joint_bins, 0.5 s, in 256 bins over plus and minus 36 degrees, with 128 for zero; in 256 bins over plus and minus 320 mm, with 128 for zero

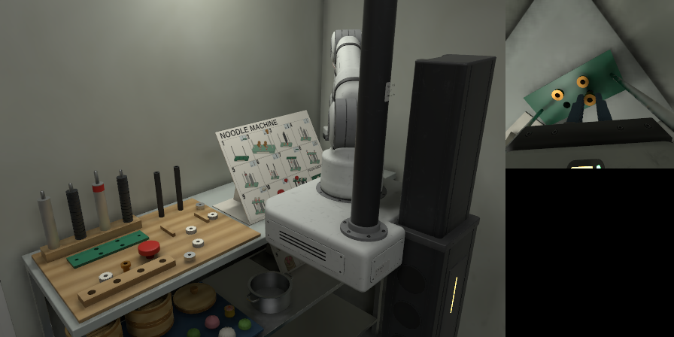R joints 51 64 69 0 46 -12, 491 -524 55, 1 -2 -100, -62 -79 1, 21. Torso joints 589. Base. Camera -465 773 594, 70 -62 -35, -67 -74 -3

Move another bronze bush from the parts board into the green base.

128 129 127 128 127 128 1 128 128 128 128
